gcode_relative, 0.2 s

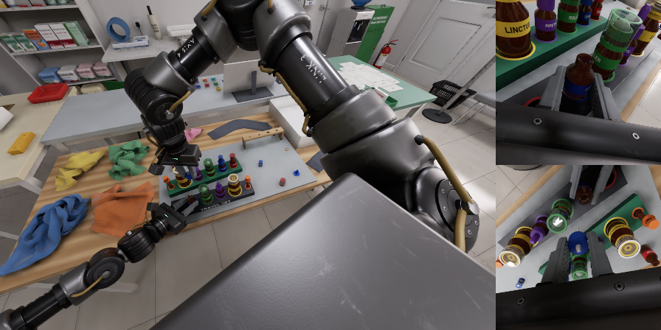R 490 -75 186, 0 0 -100, 63 77 -1, 24. L 476 -39 52, 36 -88 -31, -92 -38 0, 32. Base. Head -36 51. Camera 112 -45 636, 51 -37 -78, -59 -81 0

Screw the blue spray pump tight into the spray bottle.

T1 G91 G1 X-6.7 Y18.7 Z-10.5 A-0.1 B0.0 C13.7 S13.2
T2 G91 G1 X0.0 Y0.0 Z0.0 A0.0 B0.0 C0.0 S20.9
